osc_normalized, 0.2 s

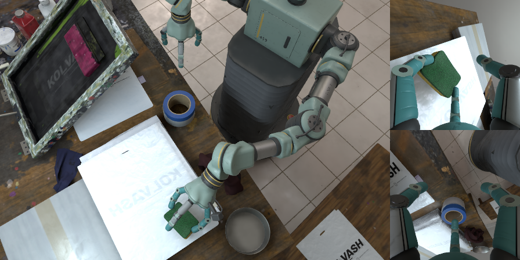R 407 -206 178, 4 -1 -100, -17 98 -2, 111, tips 0 -65 147, 55 31 147, -55 31 147. L 840 160 134, 80 -6 -59, 59 -4 81, 92, tips 0 55 147, 47 -27 147, -47 -27 147. Camera 901 269 1029, -31 -26 -91, -64 77 0

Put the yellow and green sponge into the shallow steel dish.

[0.111, 0.141, -0.008, -0.017, -0.043, 0.203, -0.33, 0.000, 0.029, -0.001, -0.040, -0.026, -0.002, 0.040, -0.026, -0.002, -0.077, 0.135, 0.001, 0.000, 0.012, 0.043, -0.26, 0.000, 0.000, 0.000, 0.000, 0.000, 0.000, 0.000, 0.000, 0.000]
